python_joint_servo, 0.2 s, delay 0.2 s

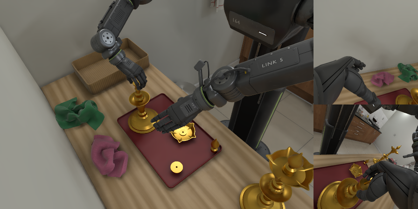R joints 89 39 -103 72 131 -78 -97, 527 -176 1087, 1 0 -100, -50 87 0, 36, tips 13 15 104, 18 64 106, 3 64 105, -10 64 102, -24 66 92. L joints -56 144 38 110 34 -16 141, 571 80 1178, 6 -64 -77, -100 -9 0, 81, tips 13 10 103, 18 -89 104, 3 -89 105, -11 -90 102, -24 -88 86. Torso joints 883. Base. Camera 815 431 1696, -34 -57 -75, -80 59 -8
right.servo_j([1.546, 0.683, -1.792, 1.251, 2.290, -1.357, -1.687])
right.gripper.move(0.036)
right.move_thumb(0.013, 0.015, 0.104)
right.move_index(0.018, 0.064, 0.106)
right.move_middle(0.003, 0.064, 0.105)
right.move_ring(-0.010, 0.064, 0.102)
right.move_little(-0.024, 0.066, 0.092)
left.servo_j([-0.983, 2.509, 0.668, 1.918, 0.595, -0.285, 2.461])
left.gripper.move(0.081)
left.move_thumb(0.013, 0.010, 0.103)
left.move_index(0.018, -0.089, 0.104)
left.move_middle(0.003, -0.089, 0.105)
left.move_ring(-0.011, -0.090, 0.102)
left.move_little(-0.024, -0.088, 0.086)
torso.move(0.883)
base.move(0.000, 0.000, 0.000)

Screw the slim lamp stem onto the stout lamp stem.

right.servo_j([1.547, 0.681, -1.794, 1.249, 2.288, -1.358, -1.685])
right.gripper.move(0.030)
right.move_thumb(0.013, 0.020, 0.104)
right.move_index(0.017, 0.058, 0.106)
right.move_middle(0.003, 0.060, 0.105)
right.move_ring(-0.010, 0.060, 0.102)
right.move_little(-0.024, 0.061, 0.092)
left.servo_j([-0.983, 2.510, 0.668, 1.917, 0.596, -0.283, 2.461])
